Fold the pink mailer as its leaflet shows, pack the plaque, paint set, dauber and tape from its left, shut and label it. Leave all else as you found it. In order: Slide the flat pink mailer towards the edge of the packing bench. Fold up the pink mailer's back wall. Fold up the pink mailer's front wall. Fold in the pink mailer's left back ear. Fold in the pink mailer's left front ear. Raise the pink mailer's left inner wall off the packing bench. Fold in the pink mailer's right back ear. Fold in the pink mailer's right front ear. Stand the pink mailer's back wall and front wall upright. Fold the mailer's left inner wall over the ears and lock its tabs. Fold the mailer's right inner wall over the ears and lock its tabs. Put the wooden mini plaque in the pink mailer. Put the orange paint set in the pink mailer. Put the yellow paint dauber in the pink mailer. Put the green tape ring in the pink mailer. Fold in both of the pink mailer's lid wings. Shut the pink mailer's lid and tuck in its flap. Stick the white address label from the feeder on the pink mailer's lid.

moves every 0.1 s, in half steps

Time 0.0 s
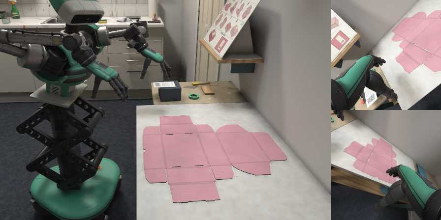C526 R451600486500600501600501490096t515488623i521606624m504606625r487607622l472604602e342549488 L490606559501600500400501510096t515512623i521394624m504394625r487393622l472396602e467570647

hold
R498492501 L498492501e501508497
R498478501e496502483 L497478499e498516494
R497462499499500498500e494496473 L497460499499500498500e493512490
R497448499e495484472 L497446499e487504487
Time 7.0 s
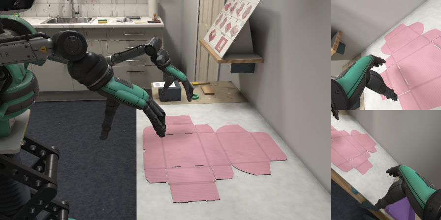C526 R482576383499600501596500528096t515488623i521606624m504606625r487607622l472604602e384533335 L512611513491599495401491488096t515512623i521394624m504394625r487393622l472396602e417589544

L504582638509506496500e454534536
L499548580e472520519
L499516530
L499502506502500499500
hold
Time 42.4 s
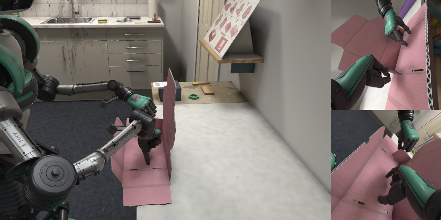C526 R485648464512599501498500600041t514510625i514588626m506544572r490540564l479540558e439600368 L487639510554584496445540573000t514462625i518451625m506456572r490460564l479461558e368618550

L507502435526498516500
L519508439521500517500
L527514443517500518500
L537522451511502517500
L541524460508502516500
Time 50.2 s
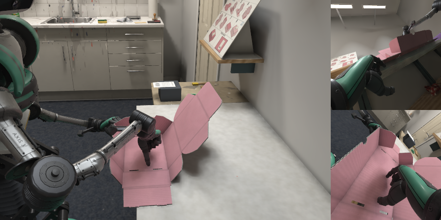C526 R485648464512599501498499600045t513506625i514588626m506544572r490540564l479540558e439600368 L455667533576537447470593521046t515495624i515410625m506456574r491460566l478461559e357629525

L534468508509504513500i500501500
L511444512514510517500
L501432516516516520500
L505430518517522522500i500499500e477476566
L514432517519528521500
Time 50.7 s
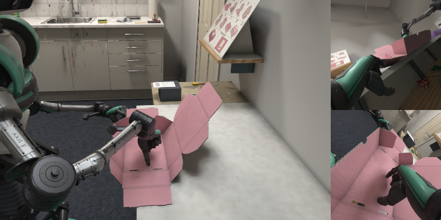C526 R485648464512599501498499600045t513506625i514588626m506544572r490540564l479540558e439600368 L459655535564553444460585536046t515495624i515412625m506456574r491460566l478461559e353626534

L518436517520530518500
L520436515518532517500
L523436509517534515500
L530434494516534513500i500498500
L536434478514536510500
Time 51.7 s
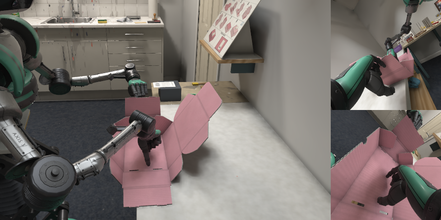C526 R485648464512599501498499600045t513506625i514588626m506544572r490540564l479540558e439600368 L472625525516577438482564575047t515495624i515411625m506456574r491460566l478461559e384611554

L536490425500526500500
L528502430500516500500
L515506458
L495500513500496500500
L479492562500488500500i500499500e465496534
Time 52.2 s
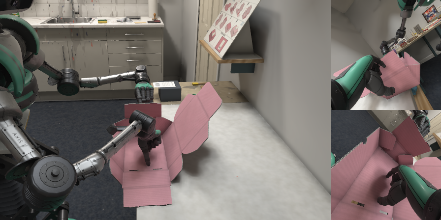C526 R485648464512599501498499600045t513506625i514588626m506544572r490540564l479540558e439600368 L476624513508577437491564576047t515495624i514411626m506456574r491460566l478461559e393610549

L474490583500484500500
L474494583501482502500
L476500582504482502500
L476504582504482502500
L476506582503480501500i500501500
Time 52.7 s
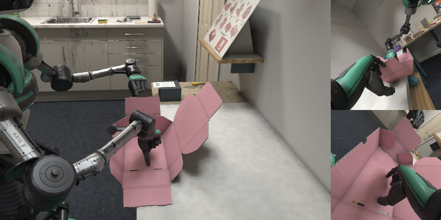C526 R485648464512599501498499600045t513506625i514588626m506544572r490540564l479540558e439600368 L470623534517578440479562575047t515495624i514410626m506456574r491460566l478461559e382609558

R499510496t502497500i501503500m500500501 L482488566509480503500t500499500i501500500
R499488496t502495500i501504500r500500501l500500501 L501440526524478510500t501493500i501505500m500500499r500500499
R499468491504500502500t502503500i501497500m500500502r500500502l500499502 L517404479536476517500t501500500i501500500m500500499r499500500
R504460478517500503500t500510500i500489500 L523410441536468521500t500501500m500501500
R506470462528500503500t500504500i500496500 L523438417531462520500i500498500m500500501
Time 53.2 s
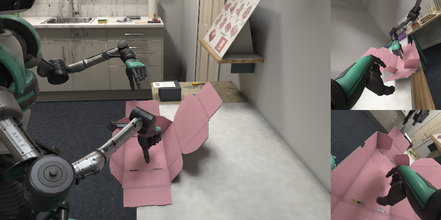C526 R485643462510599505498495600043t515507625i515586626m506544574r490540566l479539560e438598365 L470609538519590462457543579044t515493624i516412626m506456574r490460566l478461559e376603565

R507476457534502504500t500503500i500496500 L526470396524456518500
R507480457533502502500t500503500i500496500 L527490383520454515500
R510488454530504501500t500503500i500496500 L528502377517452515500
R514496452528504503500t500503500i500496500 L527506380516450516500
R514502449527504504500t500503500i500495500 L527512387515450514500
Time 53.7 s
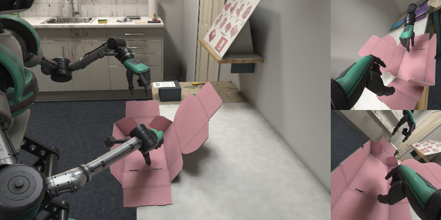C526 R487639452509594532501468595035t515512625i515580626m506544574r490540566l479539560e429595353 L477606511514598486423520560046t515495624i515411626m506456575r490460566l478461559e383601564

R514502449526506502500t500503500i500495500 L528522394511450512500
R512502451526506502500t500503500i500494500 L526532403508448512500
R515502447524508500500t500504500i500494500e465502480 L524542411506446513500
R516502441523510502500t500504500i500494500 L523548417505446511500
R518502437520514501500t500504500i500493500 L523560419505448511500
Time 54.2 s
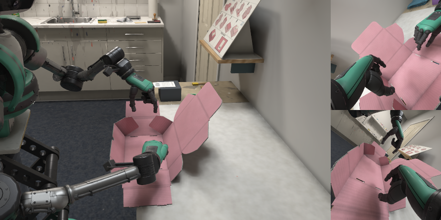C526 R491639439511585551507448585026t515517625i515571626m506544574r490540566l479539560e419596347 L483615488506600497402507520046t515495624i515411626m506456575r490460566l478461559e401607547

R518502434517518500500t500505500i500493500 L522576425505452511500
R521502431513522498500t500505500i500493500 L516594438504458509500
R521502431509524499500t500506500i500493500 L509612463503474505500
R522502432509526499500t500506500i501493500e464496486 L502606484
R523500434509526499500t500506500i501493500 L498566497500498500500
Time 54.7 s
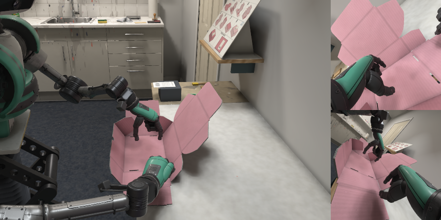C526 R497639421522578558522438575013t515524625i515561626m506544574r490540566l479539560e409596344 L486638475500600500400500491046t515495624i515411626m506456575r490460566l478461559e403613532

R520500443507520500500t500506500i501493500
R509502467503512501500t500506500i501493500 L500502500
R502502489t500506499i501494499
Rt500506499
Rt500506500
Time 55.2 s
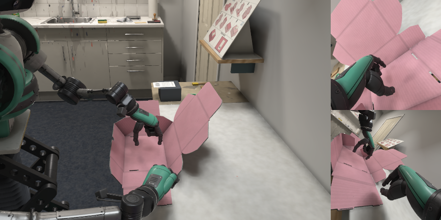C526 R500639413528577558530436571000t515533624i517551625m506544574r490540566l479539560e405597343 L486641475500600500400500491046t515495624i515411626m506456575r490460566l478461559e402614532

hold
Rt500504500
R499498503t500505500 L497500499
Rt500506500 L497498499
Ri500499500
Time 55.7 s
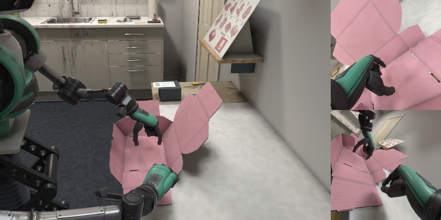C526 R500639414528577558530436571000t515539625i517552625m506544574r490540566l479539560e405597343 L486641475500600500400500491046t515495624i515411626m506456575r490460566l478461559e402614532

Rt500510497i501490497m500500499r500500499l500500499
Rt500507497i501491497m500500497r500500497l501500497 L500500500
Rt500504498i501494498
Rt501504499i501497499m500500497r500500497l501500497
Rt501504499i500502500m500500499r500500499l500501499
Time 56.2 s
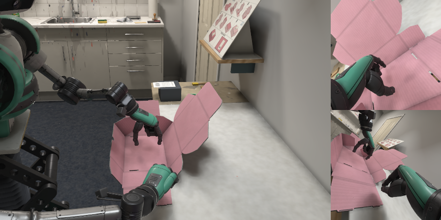C526 R500639414528577558530436571000t515538625i517550625m506544572r490540564l479539557e405597343 L486641475500600500400500491046t515495624i515411626m506456575r490460566l478461559e402614532

Rm500500501r500500501l500501501
Rt500503499m500500502r500500502l500500502
Rm500500502r500500502l500500502
Ri500502500m500500502r500500502
Rt500504499l500500501
hold
hold
hold
hold
Rt500503499
hold
hold
Rt500504499
hold
hold
hold
hold
Rt500503499
hold
hold
Rt500504499
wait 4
Rt500503499
hold
hold
Rt500504499
hold
hold
hold
L499516498
Rt500503499 L498530497
Re492520513 L498526497
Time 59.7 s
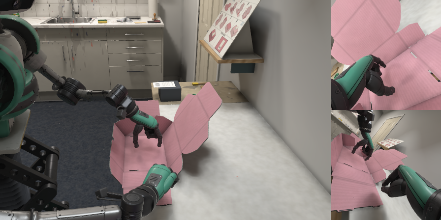C526 R500639414528577558530436571000t514538625i517550625m506544574r490540566l479539559e405597343 L486643475500600500400500491046t515495624i515411626m506456575r490460566l478461559e401615531

Re484542526
Rt500504499e480554535
Re482554541
Re484552547
Re487552552
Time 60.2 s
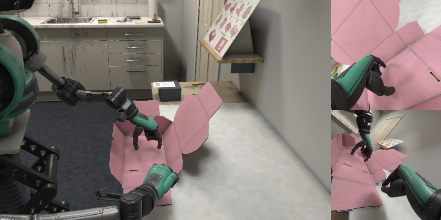C526 R500638414528577558529436571000t514538625i517550625m506544574r490540566l479539559e401609352 L486645475500600500400500491046t515495624i515411626m506456575r490460566l478461559e401615531

R516506509501506502500t500503499e501542548 L499512498
R543514521502514506500e522526536 L499526498
R563520530501520509500 L499526498
R568524533501522509500 L499516498
R564522537500522507500t500504499
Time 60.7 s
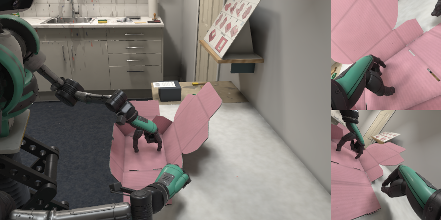C526 R509642418530577556539437567000t514538625i517550625m506544574r490540566l479539559e407616362 L486648475501600500400501491046t515495624i515412626m506456575r490460566l478461559e400615531

R556522544500522507500r500500499
R535518556501516504500
R510512568
R481508554500502493500 Lt501500500
R460504522498498482500
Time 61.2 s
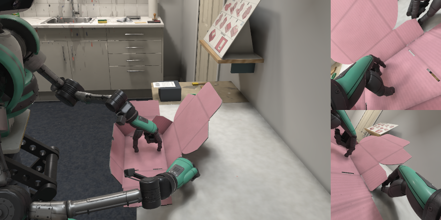C526 R517646432535578552549438561000t514539625i517550625m506544574r490540565l479539559e411619368 L486648474501600500400501491046t514495624i515412625m506456575r490460566l478461559e400616531

R446500498495498475500
R441494494493500471500i500501500e424508488
R444486499486506473500m500500499
R448482509478510479500
R453480520471508489500 Lt502500501i501499500
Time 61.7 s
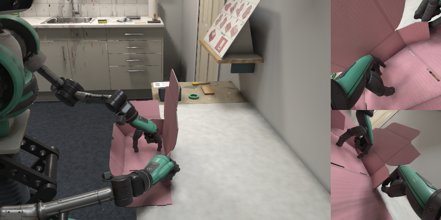C526 R504644432552574543537435567000t514539625i517550625m506544573r490540565l479539559e394619364 L486648474501600500400501491046t514495624i515412625m506456575r490460566l478461559e400616531

R459482528469504497500
R465484534467504501500
R470488537465504502500t501503499m500500501 L498512501501498502500t502501500
R476490543465504505500i500502500
R482492548468504507500 Lt501498500i500504500m500500499
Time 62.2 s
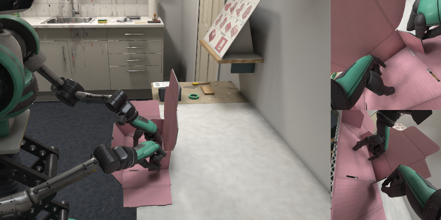C526 R494640440553583518539457581000t514538625i517550625m506544574r490540565l479539559e391620366 L486648474501600500400501490046t515495625i515411625m506456575r490460566l478461559e400616531

R488496554472502509500 Lt501492500i500510500m500500497r500499498l501500498
R496502558473502511500t500504499i500501500 Lt501490500i500512500r500500497
R505508557478500510500m500500499 Lt501492500i500509500m500500497l501499497
R514514556485500513500 Lt501495500i501504500m500500497r500500497
R524520549487498513500i500502500 Lt501498500i501500500m500500497r500500497l500500498
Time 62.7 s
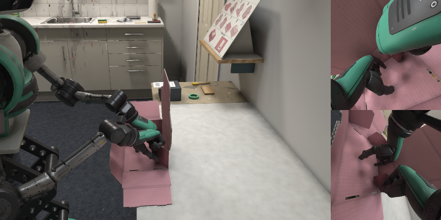C526 R493641452547588500543477587000t514538625i518550625m507544573r490540565l479539559e401627381 L486648474501600500400501490040t514492625i515417625m506456571r490460563l479460557e400616531

R530526545489498512500t500503499 Lt501499500i501499500m500500497l500500498
R513506523492498510500 Lt501500500i500498500r500499499
R478466493 Lt500501500m501500500r500499500l501500500
R455434465505494504500t500504499 Lm500500502r500499501l500500501
R455426451512488507500 Lt500501500i500496500r500500502l500500502
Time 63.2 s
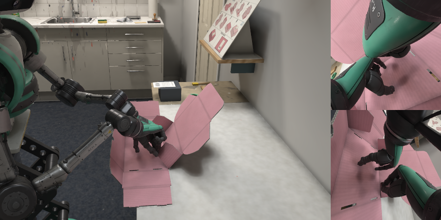C526 R492637456539592497543485589000t514538625i518550625m506544573r490540565l479539559e406627384 L486648474501600500400501490040t515492624i515417625m507456569r490459561l479460555e400616531

R463432438517482510500l500500499e485484442 Lm500500502r500500502
R465446430521478510500e470482438 Lm500500502r500500502l501500502
R459468422524478508500e442480436
R454490418528478503500e416478441
R450508415529480500500e399478455 Lt500502500m500500501r500500501
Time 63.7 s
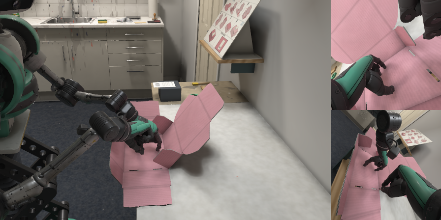C526 R481626439533592520528470591000t514538625i518550625m506544573r490540565l479539558e395622369 L486648474501600500400501490040t515492624i515417625m506456572r490459564l479460557e400616531

R450514415529480500500e400480474
R452516414529480500500e411482490 Ll500501501
R452516414529480500500e425486500
R452534433523486499500
R456560460t501503499
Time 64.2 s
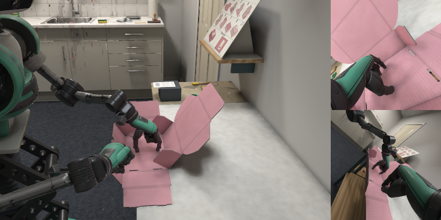C526 R467630420529583547513448585000t514538625i518550625m506544573r490540565l479539558e373618367 L486648474501600500400501490040t515492624i515416625m506456572r490459564l479461558e400616531

R457580483
R458584495503500501500t500503499 L498512501
R467566520511500498500
R482540556522502493500t500504499e475506531
R507512560513502498500e503502501
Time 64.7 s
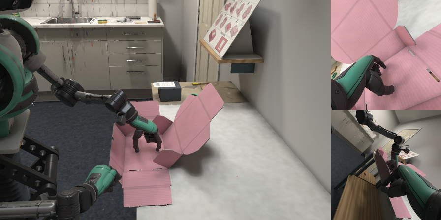C526 R458647423531578555511440579000t514538625i518550625m506544573r490540565l479539558e362618375 L486648474501600500401501490040t515492624i515416625m506456572r490459564l479461558e400616531

R532490534492502510500e540500466
R549476512475500520500
R555476513469498526500
R553478525468500524500t500503499
R548480535465502519500
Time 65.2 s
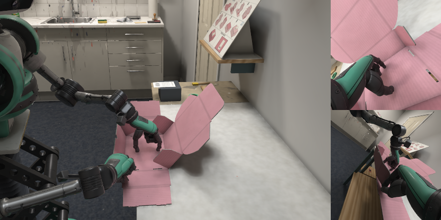C526 R468643429518590541519456588000t514538625i518548625m506544572r490540565l479539558e379618364 L486648474501600500401501490041t513492624i515415625m506456572r490459564l479461558e400616531

R540484545461504514500i500504501
R533490552462504511500
R524496556466504506500t501505498
R516498559473502499500r500500499
R505500562479498495500i500502500m500500499
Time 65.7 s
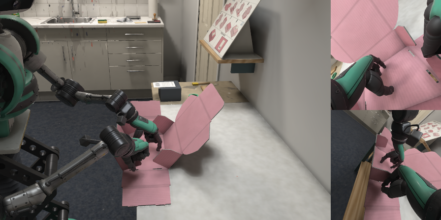C526 R475641440511599512523485596000t514538624i518549625m506544573r490540565l479539558e402618363 L486648474501600500400501490041t513492624i515415625m506456572r490459564l479461558e400616531

R494502562483498492500t500505499i500501500l500500499
R484508559488498493500t500505498m500500498r500501498l500501498
R474512554494498499500i500501500m500500497
R466518542499498503500i500502500m500500498
R460522534502500503500i500501500r500500499e475514517
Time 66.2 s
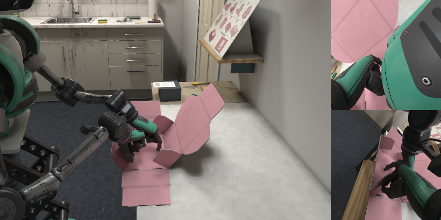C526 R472643453514599503521494598000t514538624i518549625m506544570r490541563l478540557e407621370 L486648474501600500400501490041t513492624i515415625m506456572r490459564l479461558e400616531

R482502517502500503500i500501500m500500499r500500499l501500499
R523464499
R551434480507506503500r500500499
R549426469513514505500i500502500m500500499l500500499
R537428465520520508500i500502500
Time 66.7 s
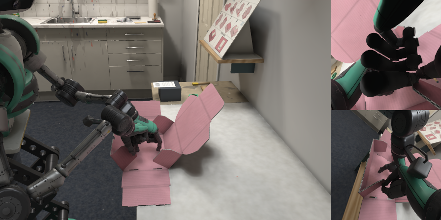C526 R475634453511599508525489596000t514538624i518549625m506544569r490541561l479540555e411620371 L486648474501600500400501490041t513492624i515415625m506456572r490459564l479461558e400616531

R527432465523522509500e493502497
R521450474521522513500t500502499i500504500
R517472486512518518500t500498500i499509502m500500503r500500502l500500502
R515486494506516523500t500494500i499512501m500500505r499501503
R514492495505516525500t500491500i498518502m500500505r499501503
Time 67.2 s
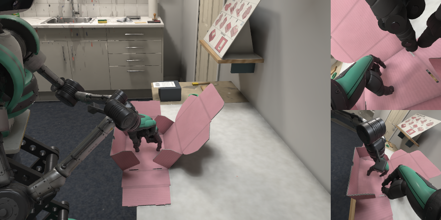C526 R480623448501598521544481588000t514536624i518554626m506544571r490541563l479540556e412621372 L486648474501600500400501490041t513492624i515415625m506456572r490459564l479461558e400616531

R514492495505516525500t501495500i499508499r500500502l500500502
R514490495507516524500t500494500i498508499m500500502r500500502
R512492497510518525500t501491500i499508499
R515498497518522526500t501486501i499513500r500499501l500500501
R515502497523524528500t500484501i499516500l500499501
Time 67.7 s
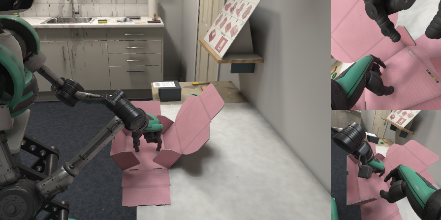C526 R482621447483594531561485578019t515523624i516571626m506544575r490541565l478540558e415621376 L486648474501600500400501490041t513492624i515415625m506456572r490459564l479461558e400616531

R517502496525526526500t500483500i499517500
R517502496525526526500t500485500i500515500l501499501
R515502497525526526500
R511502498519518521500
R506502498i500501500
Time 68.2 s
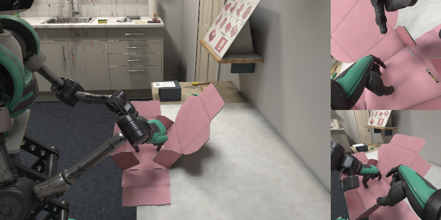C526 R485621447472579555579486560049t515504624i515590626m506544575r490540566l479539560e410625380 L486648474501600500400501490041t513492624i515415625m506456572r490459564l479461558e400616531

R503502501501502502500t500501500i499499500
Rt500501500
hold
R503500498507506507500
R509502496517516518500
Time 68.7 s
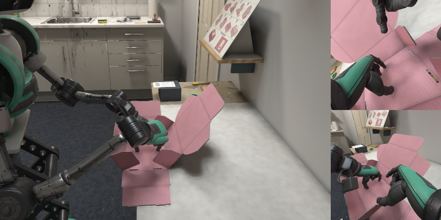C526 R485621447472577557580487558048t515504624i514590626m506544575r490540566l479539560e410625381 L486648474501600500400501490041t513492624i515415625m506456572r490459564l479461558e400616531

R514504495522524526500
R513504498523526528500
R513502498525526526500e475514531
R513504498525526526500
R513504498526526528500e476508514
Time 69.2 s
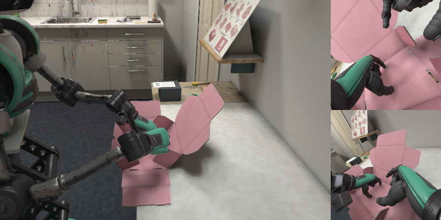C526 R489620447471556578593497537048t515504624i514590626m506544575r490540566l479539560e404628387 L486648474501600500400501490041t513492624i515415625m506456572r490459564l479461558e400616531

R512504497526526528500e476502497
R512504497525526526500e474502498
R512504497525526526500e475500495
R512504499525526526500e474500494
R510504500523526528500e475498485
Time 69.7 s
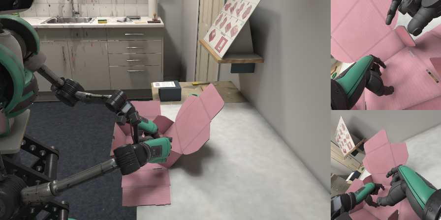C526 R492620447480530593598514517048t515504624i514590626m506544575r490540566l479539560e398628386 L486648474501600500400501490041t513492624i515415625m506456572r490459564l479461558e400616531

R507502500519520521500e481498486
hold
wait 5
R502502499
hold
hold
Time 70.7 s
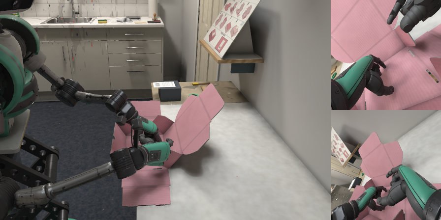C526 R493620447486520597597522510048t515504624i514590626m506544575r490540566l479539560e395628385 L486648474501600500400501490041t513492624i515415625m506456572r490459564l479461558e400616531

R506500501
R517506503
R529512507500502500500
R534518508
R530520509500502500500
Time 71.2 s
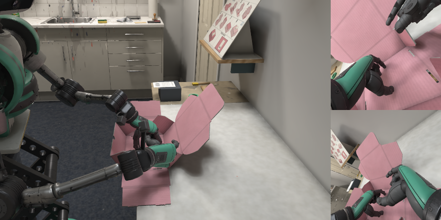C526 R498623449486520597597522509048t515504624i514590626m506544575r490540566l479539560e399628386 L486648474501600500400501490041t513492624i515415625m506456572r490459564l479461558e400616531

R516524506
R498528501500502500500
R484522498
R477514498
R476508500
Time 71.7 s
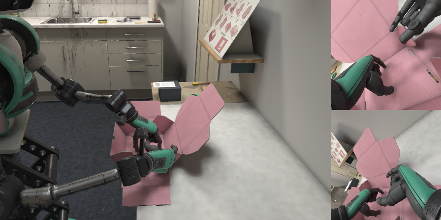C526 R496628449487520597597522508048t515504624i514590626m506544575r490540566l479539560e397629387 L486648474501600500400501490041t513492624i515415625m506456572r490459564l479461558e400616531

R476508500
R476506500i500500499
R476506500e475496481
R476508500e477494472
R474510498e478492474
